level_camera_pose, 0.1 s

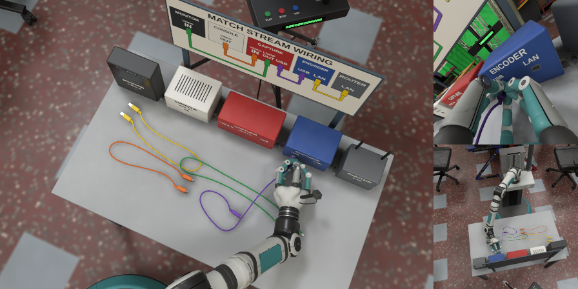R 235 1354 363, 18 14 97, -9 99 -13, 5, tips 0 -9 142, 6 -2 140, 5 7 141, -4 12 143, -10 -8 143. Base. Camera 1403, 0 95 30, 100 0 0
R559838341518514597491599487005t500500500i500500500m500500500r500500500l500500500 B500500500

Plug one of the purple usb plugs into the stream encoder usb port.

R559839341518515597491599487012t500518487i479507481m486480480r515475477l526514477
